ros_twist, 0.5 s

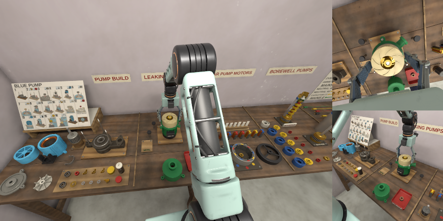R 597 -19 168, 0 0 -100, -10 -100 0, 110. Base. Camera 2 119 779, 73 -14 -66, -19 -98 0

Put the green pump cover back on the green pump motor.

twist: {linear: {x: -0.012, y: 0.001, z: 0.063}, angular: {x: 0.00, y: 0.00, z: 0.00}}
gripper: {position: 0.111}
cmd_vel: {linear: {x: 0.000, y: 0.000}, angular: {z: 0.000}}
